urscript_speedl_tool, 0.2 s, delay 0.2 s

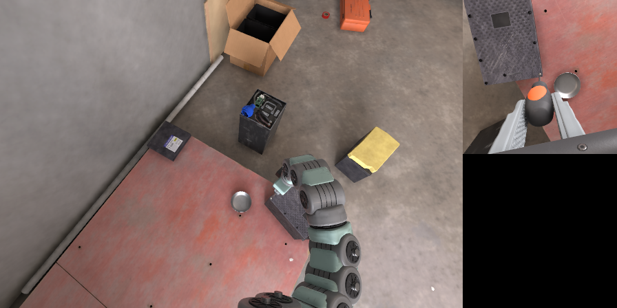R 195 871 202, 0 100 0, -73 0 -68, 34. Base. Head -26 69. Camera 1298, 0 93 36, 100 0 0

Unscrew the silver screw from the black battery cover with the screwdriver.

speedl(in_tool([-0.005, 0.000, 0.071, 0.00, 0.00, 0.00]), a=5)
rq_move(198)
set_base([0.000, 0.000, 0.00])
set_head([0.00, 0.00])
